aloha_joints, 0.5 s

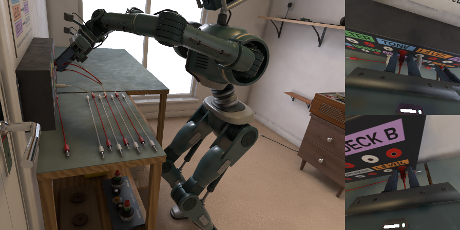R joints 109 41 -116 93 -118 51 -113, 647 -217 152, 71 0 -71, -1 -100 -1, 26. L joints 107 2 -102 67 -112 69 -107, 647 -41 221, 71 0 -71, 0 -100 0, 26. Torso joints 317. Base. Camera 646 913 448, -40 -82 -41, -91 39 11
[1.870, 0.028, -1.779, 1.172, -1.963, 1.199, -1.872, 0.24, 1.899, 0.714, -2.018, 1.619, -2.063, 0.885, -1.966, 0.24, 0.317, 0.000, 0.000, 0.000]

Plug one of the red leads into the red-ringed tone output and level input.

[1.928, 0.071, -1.753, 1.300, -1.938, 1.265, -1.816, 0.24, 2.010, 0.810, -1.995, 1.816, -2.027, 1.009, -1.945, 0.24, 0.317, 0.000, 0.000, 0.000]
